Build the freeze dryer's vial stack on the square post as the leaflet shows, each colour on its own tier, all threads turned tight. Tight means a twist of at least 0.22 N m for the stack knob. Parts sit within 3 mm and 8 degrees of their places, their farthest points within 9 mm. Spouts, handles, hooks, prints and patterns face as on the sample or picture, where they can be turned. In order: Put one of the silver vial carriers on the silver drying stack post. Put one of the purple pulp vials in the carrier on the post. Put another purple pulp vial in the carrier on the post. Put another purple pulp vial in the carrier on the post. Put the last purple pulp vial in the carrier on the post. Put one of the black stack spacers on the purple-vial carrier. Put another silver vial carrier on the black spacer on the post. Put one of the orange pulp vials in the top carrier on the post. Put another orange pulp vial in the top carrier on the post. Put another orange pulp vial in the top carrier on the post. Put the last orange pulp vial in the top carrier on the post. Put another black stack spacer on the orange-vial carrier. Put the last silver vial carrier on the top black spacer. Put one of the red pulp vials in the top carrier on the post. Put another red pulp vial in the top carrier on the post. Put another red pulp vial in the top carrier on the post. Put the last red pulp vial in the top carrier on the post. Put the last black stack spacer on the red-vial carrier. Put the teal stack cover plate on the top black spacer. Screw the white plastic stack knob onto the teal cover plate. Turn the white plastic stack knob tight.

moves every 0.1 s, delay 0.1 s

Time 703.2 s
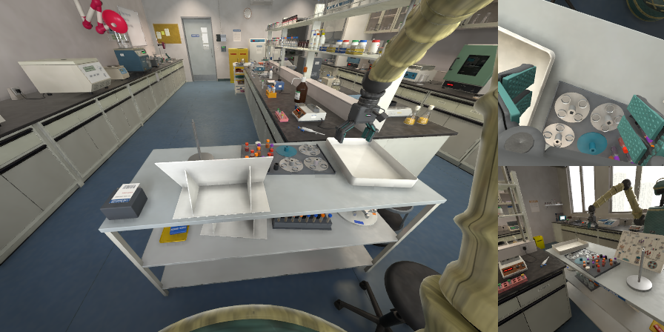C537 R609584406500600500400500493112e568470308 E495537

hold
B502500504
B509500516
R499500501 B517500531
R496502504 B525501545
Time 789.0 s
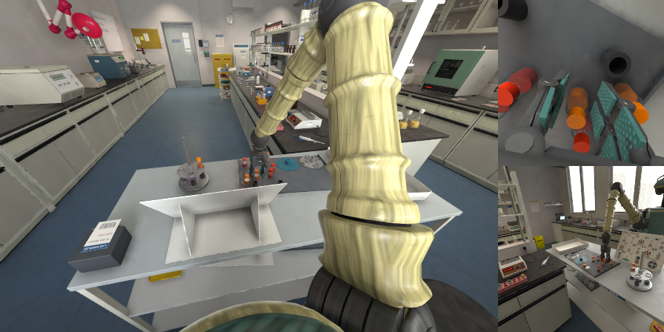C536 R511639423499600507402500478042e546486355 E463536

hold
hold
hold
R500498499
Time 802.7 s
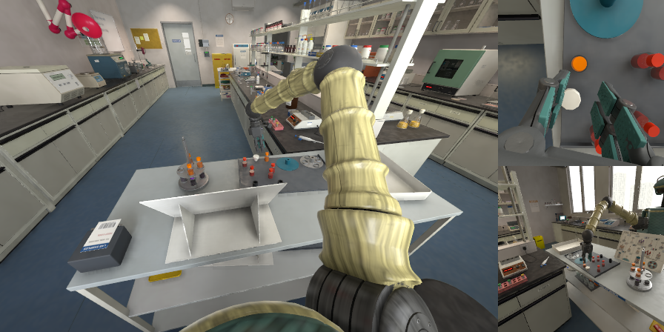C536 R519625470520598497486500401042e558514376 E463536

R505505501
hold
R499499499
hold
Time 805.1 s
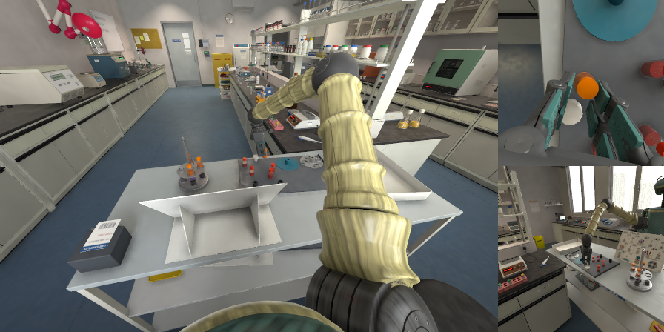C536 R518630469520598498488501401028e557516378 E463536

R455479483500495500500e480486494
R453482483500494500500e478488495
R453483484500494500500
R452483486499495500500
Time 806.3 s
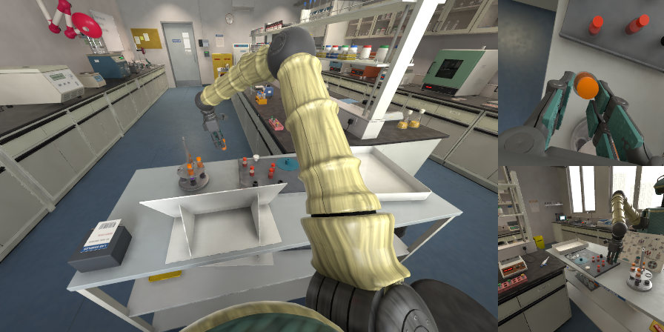C536 R457607453521598503512500401028e522506371 E463536

R451485490500495500500
R451486490500495500500e470505495
R451486487500494500500e470506495
R452488485501494500500
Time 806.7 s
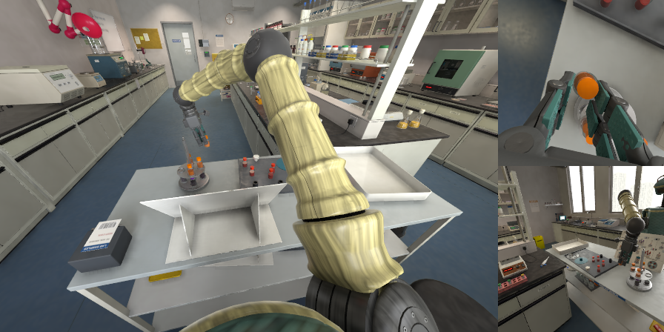C536 R435600449521598504520500402028e508507369 E463536

R452490482501494500500
R453494478500494501500
R462500474500495501500
R472507469500495500500
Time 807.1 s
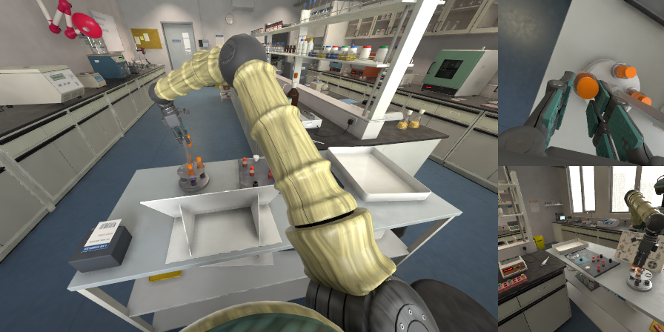C536 R415597441520598507529501404028e494509365 E463536

R487516465500495500500e498492493
R498524463500496500500
R505530465499497501500
R506531469499497501500
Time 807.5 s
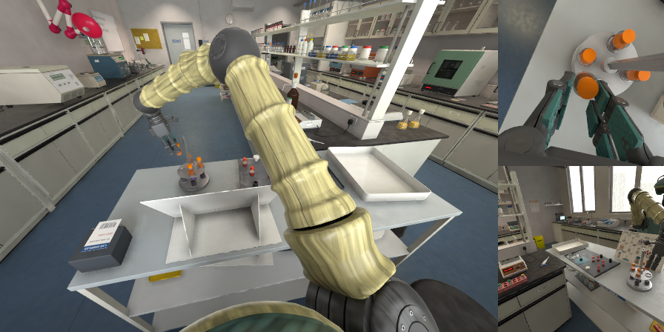C536 R407603427520598509536501407028e491506361 E463536

R504525480
R502517490
R500508496
R500502499
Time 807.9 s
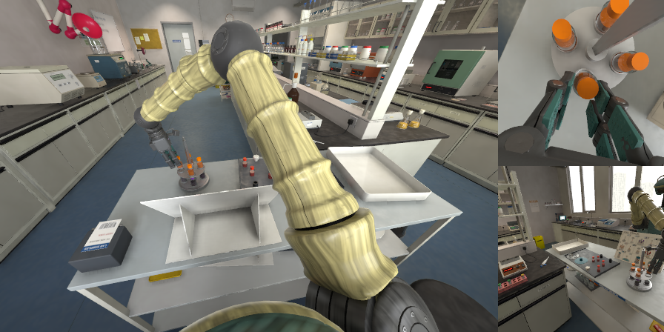C536 R409614418519598509538501408028e492504361 E463536

hold
hold
R500503500
R500506500
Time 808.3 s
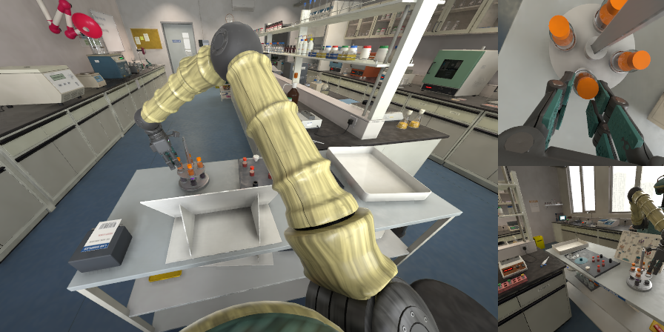C536 R409615417519598508538501408028e492504361 E463536

R499509500
R499509499
R500507499
R500504499500500500513
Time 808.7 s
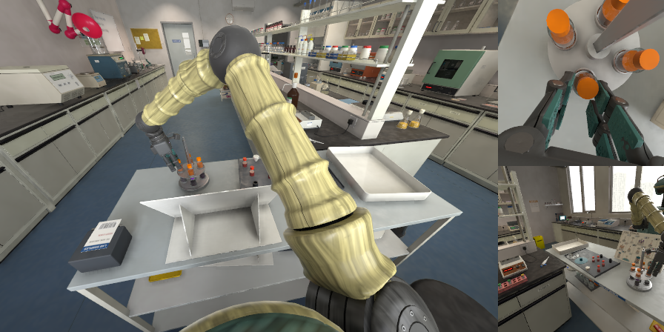C536 R409618417519598508538501408028e491506361 E463536

hold
hold
hold
R500499500
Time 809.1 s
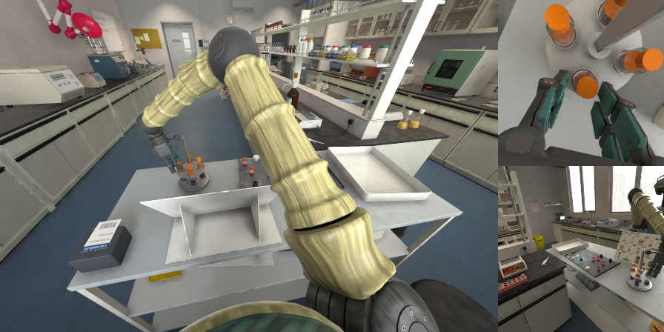C536 R409619417519598508538501408041e490506361 E463536

R500493500
R500484499e505495498
R502470497501501499500e507487493
R505459493501501497500e507480487
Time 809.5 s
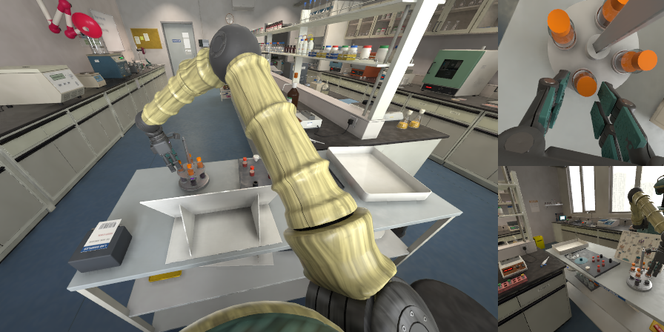C536 R409616417519598508538500408042e491505361 E463536

R510457485502501495500e508474482
R517463477502502494500
R525476471502502494500
R532490470502502493500
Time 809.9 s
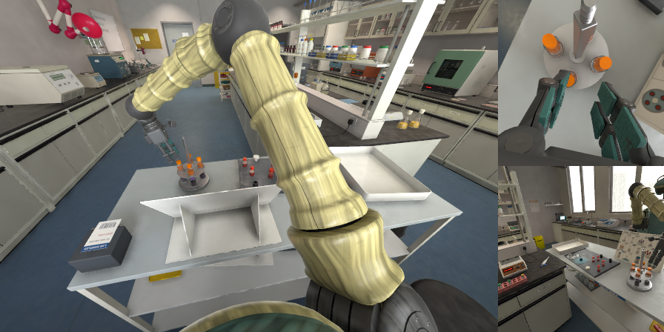C536 R413599411525596510536501407042e495494354 E463536

R540502476502502492500
R547509483502503492500
R551514491502503493500e517487493
R552516497502503493497e516491497
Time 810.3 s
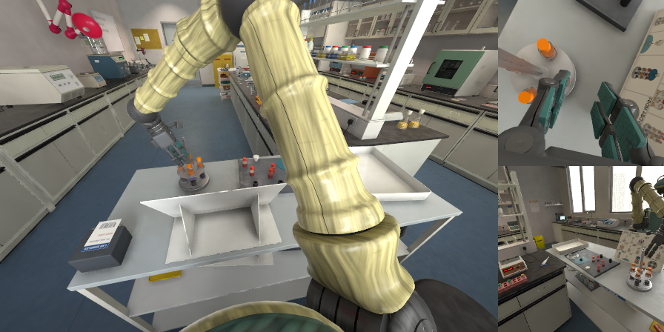C536 R430598401535593513533501406042e502484346 E463536

R551517501502503492500e513495499
R550518503502502492500e510497499
R550518504502502492500e508497500
R551518505502502492500e506499501
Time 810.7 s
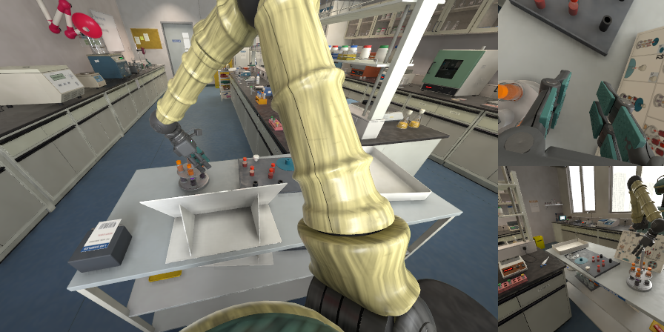C536 R452605400545588515530501404039e508481344 E463536

R550519507502503492500e505501503
R549519507502503492500e504502504
R549519507502502492500e502502504
R549519507502502492500e501504505
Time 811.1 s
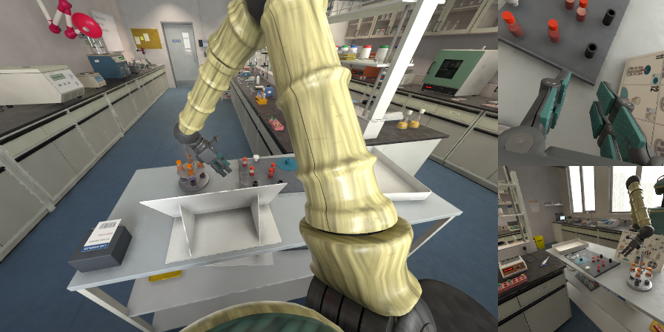C536 R474614403555582515526500403039e511481345 E463536

R549519507502502492500e500506507
R548520508502502493500e500507508
R545520510502502494500e500508510
R540520510501502495500e501510512
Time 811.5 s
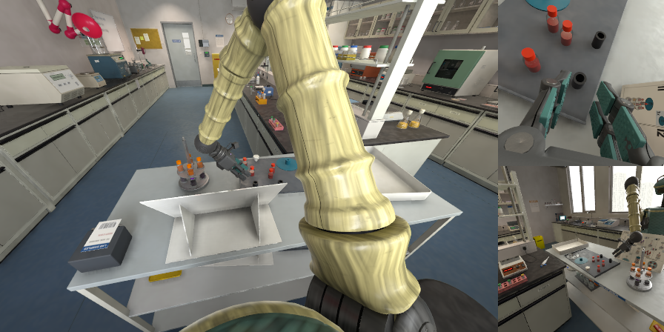C536 R495622406564575515523500403039e512483348 E463536

R527518507
R513514503
R504507501
hold
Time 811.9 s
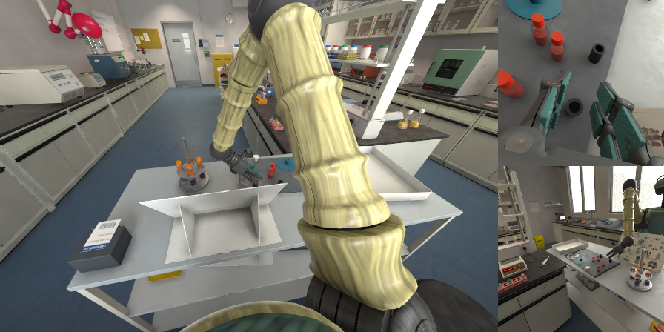C536 R508630409567572515521500402039e512487353 E463536

hold
R500505500
R500511500
R500516500
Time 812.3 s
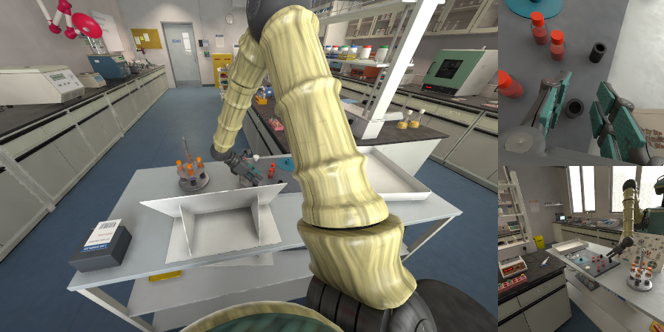C536 R508631409567572515521500402039e511488354 E463536

R499516500
R499512500
R500506500e499505504
R500502500e501502502
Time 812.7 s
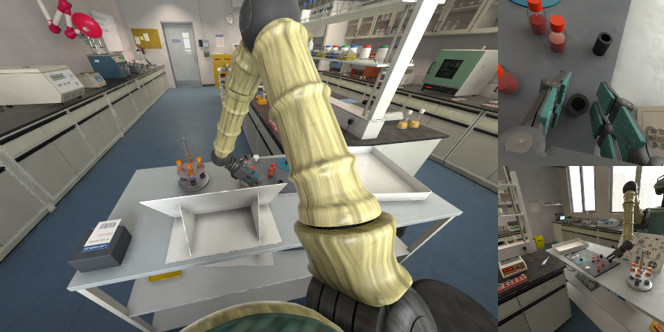C536 R508638409568572515521500402039e508491356 E463536

Re501500501
R500500499501500500478
hold
hold
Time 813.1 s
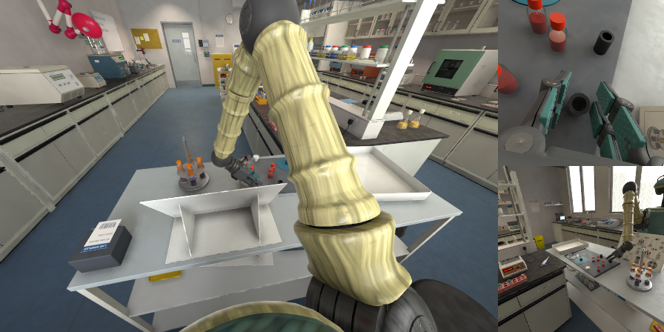C536 R508639409568572515521501402032e508492357 E463536

R500499500
R500498500
R499492500
R498485500500499500500
